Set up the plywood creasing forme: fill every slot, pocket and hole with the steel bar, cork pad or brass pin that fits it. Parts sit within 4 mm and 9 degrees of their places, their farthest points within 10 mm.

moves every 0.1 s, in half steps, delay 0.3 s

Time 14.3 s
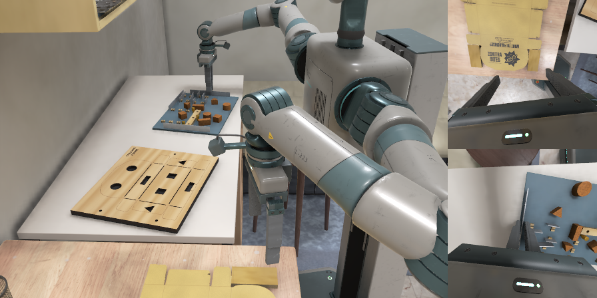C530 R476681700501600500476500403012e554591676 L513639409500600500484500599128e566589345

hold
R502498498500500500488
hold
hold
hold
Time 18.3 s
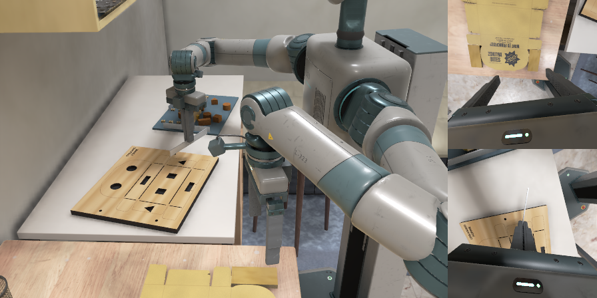C530 R463667554500600501583500445001e474616632 L513639409500600500484500599128e566589345

R494510390498472500500
R495522408498478502500
R496530428498482502500
R498536456
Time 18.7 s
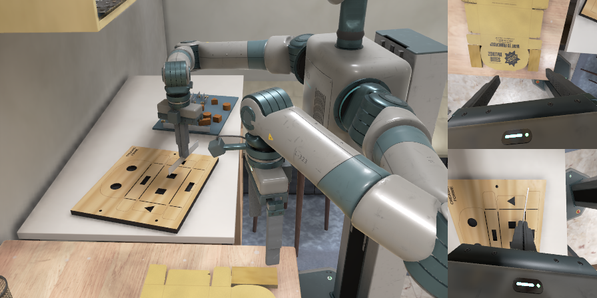C530 R461668530501600501593499462001e461614611 L513639409500600500484500599128e566590345

R499536480498494500500
R502530496
R502520500
R502510502
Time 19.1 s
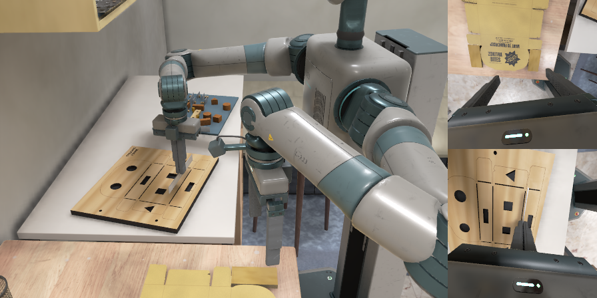C530 R460674518501600501596500472001e458618602 L513639409500600500484500599128e566590345

hold
hold
hold
R502498502
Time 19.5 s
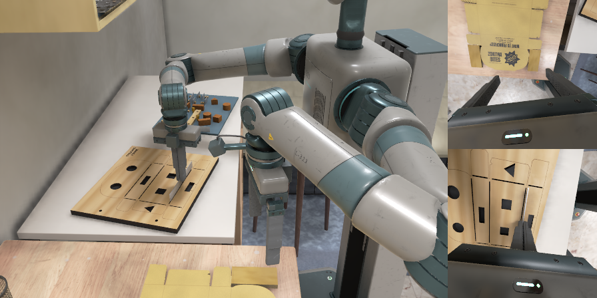C530 R460678518501600500596499473001e459620602 L513639409500600500484500599128e566590345

hold
R502500504
hold
hold
R502498504
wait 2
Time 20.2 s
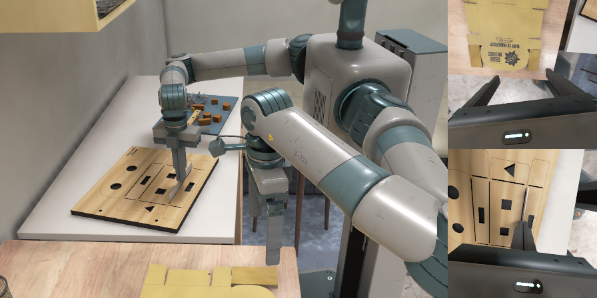C530 R460678518501600500596499473001e459620602 L513639409500600500484500599128e566590345

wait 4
R498502502
R496506504500502502500
R496510504
R500510504
R502512502
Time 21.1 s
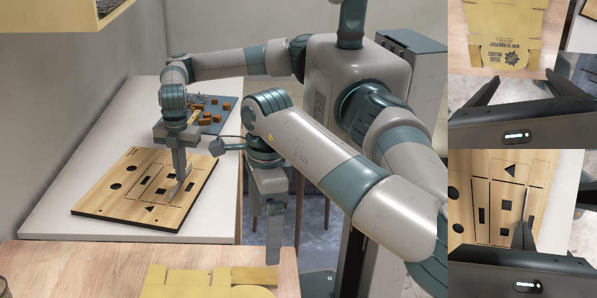C530 R460678518500600500596500472001e459620602 L513639409500600500484500599128e566590345

R502514502
R502518502
R502526502
R502534502
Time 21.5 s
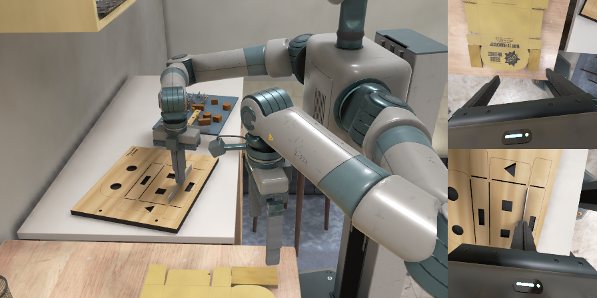C530 R459680518500600500596500472001e459622602 L513639409500600500484500599128e566590345

R502540502
R504538502
hold
hold
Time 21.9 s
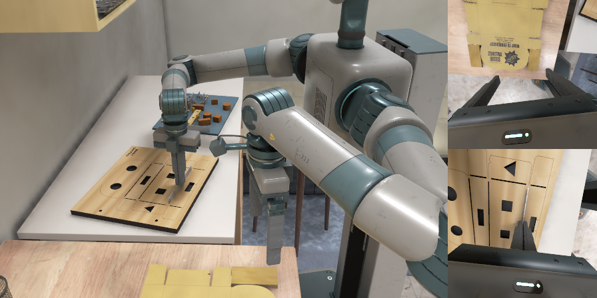C530 R459682518499600499596501472001e460623603 L513639409500600500484500599128e566590345

hold
hold
R504512502
R504502502502500500510
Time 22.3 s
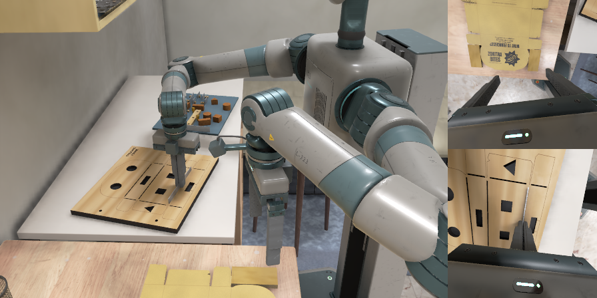C530 R459683518500600500596500472001e460624603 L513639409500600500484500599128e566590345

R504500502502500500507
R504496502
R504484502500500502500
R504468504
R501450514
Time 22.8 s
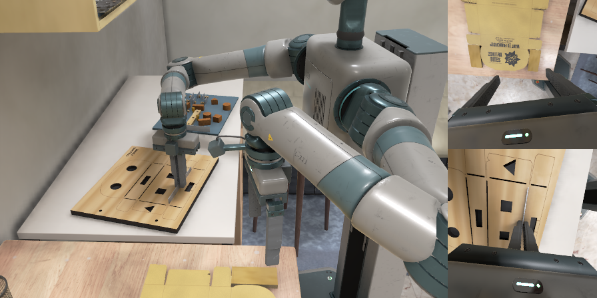C530 R459684518501600500596499472007e460624602 L513639409500600500484500599128e566590345

R500442530500498500512
R498446564
R499458596500498500500
R501476622500498500500e550474615
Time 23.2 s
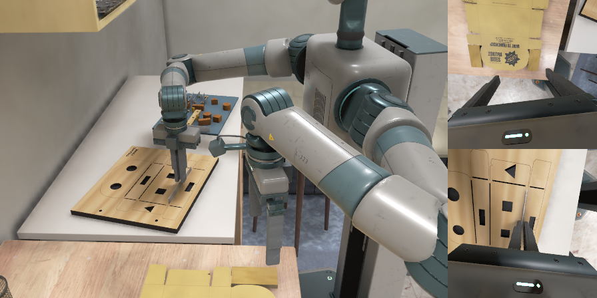C530 R459677520500600500596500472018e459619604 L513639409500600500484500599128e566590345

R501488634500496500500
R500496638500496500500
R500498638500496500500
R500498636
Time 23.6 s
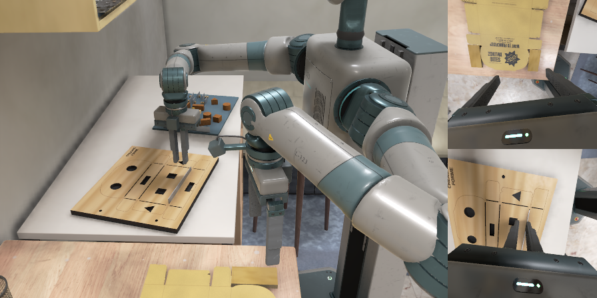C530 R459671539500600500596500474019e467614623 L513639409500600500484500599128e566589345

R500498636502496500500
R498500636
R498500636502496500500
R498500636
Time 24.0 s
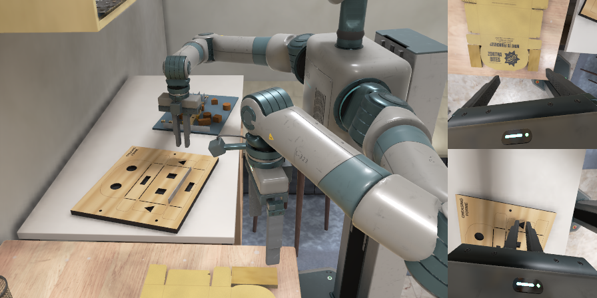C530 R459671564500600500597500476019e483612645 L513639409500600500484499599128e566590345

R500498636500496500500
R500498638
R500498636500496500500
R500498636
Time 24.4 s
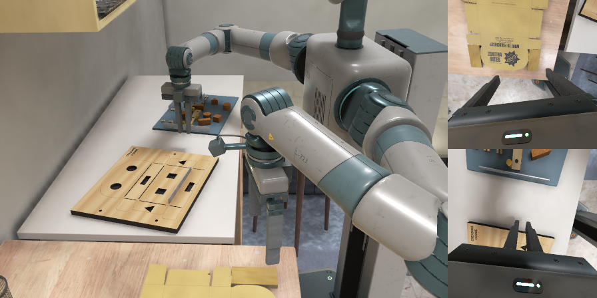C530 R458671588500600500598500478019e503608660 L513639409500600500484500599128e566590345

R498498636502496500500
R498498636
R498498636502496500500
R500498636
